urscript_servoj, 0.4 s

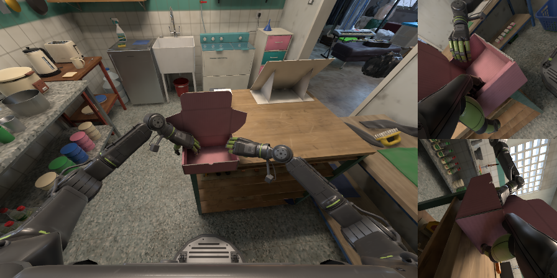R joints 21 40 -32 101 87 -39 -87, 506 -116 30, 62 30 -73, -4 94 35, 6, tips 15 38 123, 21 57 124, 4 62 125, -12 66 122, -26 74 109. L joints 49 31 -50 85 81 -76 -56, 494 103 19, 7 2 -100, 2 100 2, 67, tips 15 -6 124, 22 -87 126, 4 -88 125, -13 -89 121, -27 -91 109. Torso joints 446. Base. Head 0 48. Camera 99 -4 563, 67 0 -74, 0 -100 0
servoj([0.3644, 0.6945, -0.5669, 1.7565, 1.5260, -0.6825, -1.5118]) # right
rq_move(238) # right
set_thumb([0.015, 0.038, 0.123]) # right
set_index([0.021, 0.057, 0.124]) # right
set_middle([0.004, 0.062, 0.125]) # right
set_ring([-0.012, 0.066, 0.122]) # right
set_little([-0.026, 0.074, 0.109]) # right
servoj([0.8466, 0.5431, -0.8675, 1.4776, 1.4057, -1.3202, -0.9750]) # left
rq_move(78) # left
set_thumb([0.015, -0.006, 0.124]) # left
set_index([0.022, -0.087, 0.126]) # left
set_middle([0.004, -0.088, 0.125]) # left
set_ring([-0.013, -0.089, 0.121]) # left
set_little([-0.027, -0.091, 0.109]) # left
set_torso([0.446])
set_base([0.000, 0.000, 0.0000])
set_head([-0.0001, 0.8385])

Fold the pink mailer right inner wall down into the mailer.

servoj([0.3468, 0.6889, -0.5660, 1.7565, 1.5227, -0.6628, -1.5356]) # right
rq_move(255) # right
set_thumb([0.017, 0.055, 0.116]) # right
set_index([0.020, 0.050, 0.122]) # right
set_middle([0.004, 0.059, 0.123]) # right
set_ring([-0.013, 0.061, 0.121]) # right
set_little([-0.028, 0.071, 0.109]) # right
servoj([0.8444, 0.5420, -0.8764, 1.4726, 1.3883, -1.3164, -0.9732]) # left
rq_move(79) # left
set_index([0.020, -0.086, 0.126]) # left
set_base([0.014, 0.071, -0.1398])
